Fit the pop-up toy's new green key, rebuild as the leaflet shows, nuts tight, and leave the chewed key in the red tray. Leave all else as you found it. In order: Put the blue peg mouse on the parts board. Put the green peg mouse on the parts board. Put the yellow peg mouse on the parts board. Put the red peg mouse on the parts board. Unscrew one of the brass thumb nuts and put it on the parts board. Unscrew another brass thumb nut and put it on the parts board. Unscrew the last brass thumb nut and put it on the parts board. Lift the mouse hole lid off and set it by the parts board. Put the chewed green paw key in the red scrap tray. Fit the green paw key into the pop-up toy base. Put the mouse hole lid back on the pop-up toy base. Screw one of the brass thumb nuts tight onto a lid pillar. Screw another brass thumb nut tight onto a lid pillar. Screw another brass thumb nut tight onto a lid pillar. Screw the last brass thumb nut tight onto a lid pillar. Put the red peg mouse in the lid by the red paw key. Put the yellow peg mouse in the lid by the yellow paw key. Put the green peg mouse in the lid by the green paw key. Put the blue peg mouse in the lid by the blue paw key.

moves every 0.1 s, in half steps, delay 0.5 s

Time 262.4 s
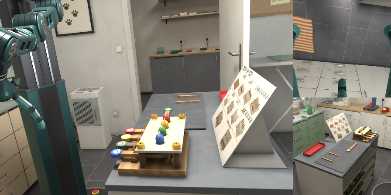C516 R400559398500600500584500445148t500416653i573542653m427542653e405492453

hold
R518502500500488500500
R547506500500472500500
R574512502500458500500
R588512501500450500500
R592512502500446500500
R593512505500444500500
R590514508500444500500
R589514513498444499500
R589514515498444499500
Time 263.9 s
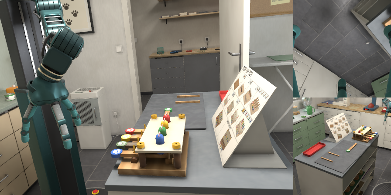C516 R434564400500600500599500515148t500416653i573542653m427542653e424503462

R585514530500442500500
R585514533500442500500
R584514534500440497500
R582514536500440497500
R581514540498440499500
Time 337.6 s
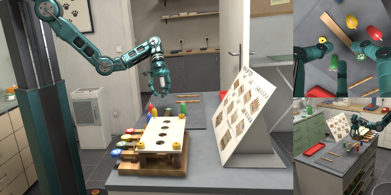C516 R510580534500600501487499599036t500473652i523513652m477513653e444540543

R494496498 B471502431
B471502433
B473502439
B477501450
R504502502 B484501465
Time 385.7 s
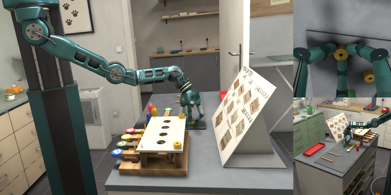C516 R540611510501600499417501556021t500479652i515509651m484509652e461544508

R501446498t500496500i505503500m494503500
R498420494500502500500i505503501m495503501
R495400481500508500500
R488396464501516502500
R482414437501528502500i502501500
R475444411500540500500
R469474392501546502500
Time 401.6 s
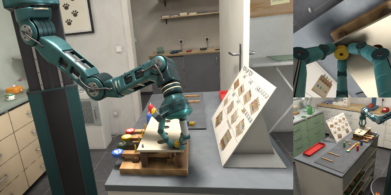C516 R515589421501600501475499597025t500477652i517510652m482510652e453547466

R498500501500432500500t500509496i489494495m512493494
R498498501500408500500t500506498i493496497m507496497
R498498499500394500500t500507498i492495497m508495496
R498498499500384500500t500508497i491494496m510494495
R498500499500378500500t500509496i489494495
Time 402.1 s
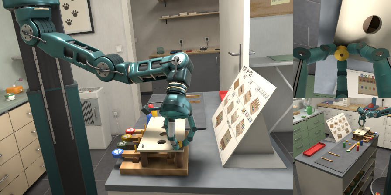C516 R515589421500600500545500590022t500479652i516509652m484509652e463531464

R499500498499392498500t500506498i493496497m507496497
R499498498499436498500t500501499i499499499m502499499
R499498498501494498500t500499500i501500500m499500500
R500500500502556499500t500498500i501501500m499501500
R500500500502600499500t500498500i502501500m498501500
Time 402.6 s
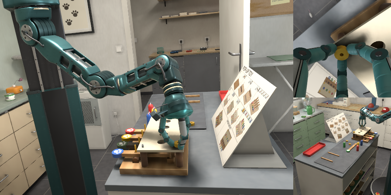C516 R515589421499600500465499594020t500480652i515509652m485509652e452548466

R501500502500618500500t500498500i503501500
R502500499498620501500t500500501i500500501m503499500
R502500499498612501500t500504499i495497498m505497498
R500498500499604502500t500508497i490494496m509495496
R498498501499570502500t500510495i487493493m512493493
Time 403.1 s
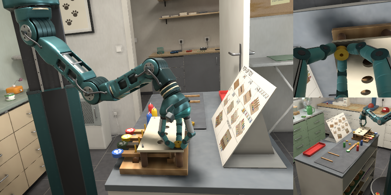C516 R515589421500600500437499577023t500479652i516510652m483510652e449551465

Rt500508496i489494494
R500496500500478500500t500507497
R500496500500436500500
R500496500499412498500
R500498500501394498500
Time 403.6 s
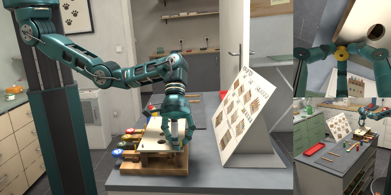C516 R515589421500600501533499594021t500479652i516509652m484509652e461536465

R500498500502382499500
R500496500500378500500
R500496500499390498500t500505498i493496497m508495496
R502496499499432498500t500502499i498499499m502499499
R502496501499486498500t500499500i501500500m499500500
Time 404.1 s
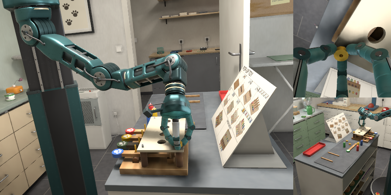C516 R515589421499600500508500600020t500480651i515509651m484509651e457542466

R501498502500550500500t500498500m499501500
R499500502500598500500t500498500i501501499m499501500
R501502502500618500500t500497500m498501500
R500502500500622500500t500502501i501501501m502499501
R499500498499616502500i502501501
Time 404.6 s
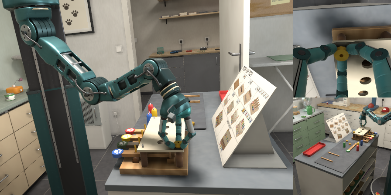C516 R515589421499600500425500566021t500480651i516509652m484509652e447552464

R498500499499606502500
R498498499499574502500t500501500i499500500
R498498501499534502500t500504498i494497498m506497497
R498500501501482502500t500507496i489494495m511494494
R498500501500436500500t500509496i488493494m513492493
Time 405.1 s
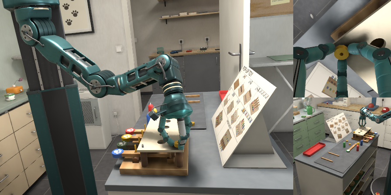C516 R515589421501600501493499600026t500477652i518510652m482510652e455544466

R496500501500408500500t500506498i494496497m508495496
R496498501500392500500t500506497i493496496m509495495
R498498501500384500500t500507497i492495496m510494494
R498500499500380500500t500509496i491495495m512493493
R498498499499388498500t500506498i493496497m508495496
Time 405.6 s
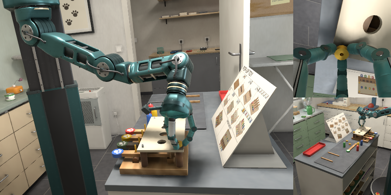C516 R515589421500600500544500590022t500480652i517510652m484509653e462533465

R499498498499430498500t500502499i498499499m502499499
R499498498501486498500t500499500i501500500m499500500
R499498498502550499500t500498500i501501500m499501500
R500500500502596499500t500498500i502501500m499501500
R501500502500618500500t500498500i502501500m498501500
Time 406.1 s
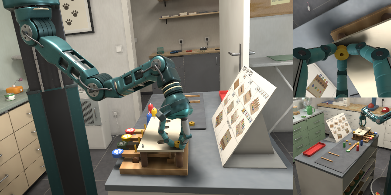C516 R515589421499600500447499585020t500480652i516509651m485509652e450550466

R501500502498620501500t500503500i499499501m500500501
R502498499498614501500i498499501m501500500
R502498499498606501500m501500500
R500498500499574502500t500501499i499499499m504498498
Rt500504498i494496496m508495496
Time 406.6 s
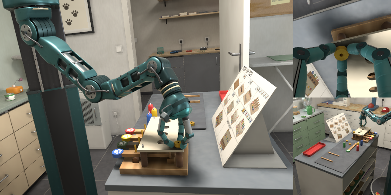C516 R515589421500600501452499587024t500478652i517510651m483510652e450550466

R498498501500506500500t500507496i490494494m511493494
Rt500507497i491495495
R499498498500500500500
hold
hold
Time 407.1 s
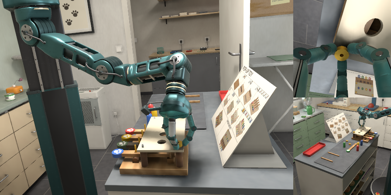C516 R515589421500600500542500591023t500480652i517510653m483510653e462532464

hold
hold
Rt500504499i494496498m507496497
R499496498
hold
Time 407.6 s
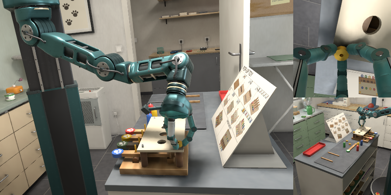C516 R515589421500600500545500589020t500481651i516509651m484509652e463531464

Rt500505498i493496496m508495496
Rt500506497i492495495m510494495
Rt500507497i491494495m511494495
R499496498500490500500i490494495m511493494
R499496498500456500500t500507497
R500498500499422498500
R498498501501400498500
R498498501502386499500
R500498500500380500500
R500498500499378498500i491494495m510494495
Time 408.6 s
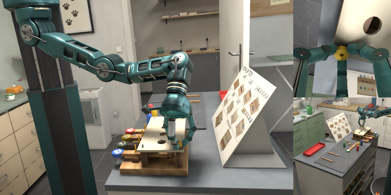C516 R515589421499600500539500592020t500481652i516509652m485509652e463532464

R500496500499410498500t500503499i496497498m505497498
R500498500499458498500t500499500i499500500m499500500
R500498500500520500500i501500500
R500498500500576500500t500498500i501501500m499501500
R501500502500610500500t500498500i502501500m499501500
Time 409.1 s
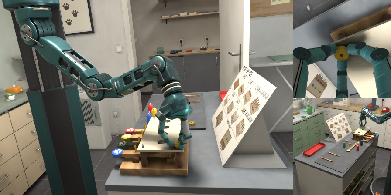C516 R515589421499600501457499590020t500481652i516509652m485509652e451549466

R500502500500620500500i501500500m501500500
R500500500500618500500
R500498500498610501500t500505499i494497498m506496497
R500498500499592502500t500508497i490494495m511494494
R499498498499554502500t500509496i488493494m513493493
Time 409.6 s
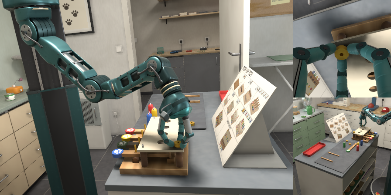C516 R515589421500600500443500582023t500479652i517510652m483510653e449550465

R498498499500508500500t500508497i491495496m511494495
R498498501500458500500t500505499i494497498m507496497
R498498501500422500500i494497497
R498498501500398500500
R498500499500386500500t500506497i492496496m509495496
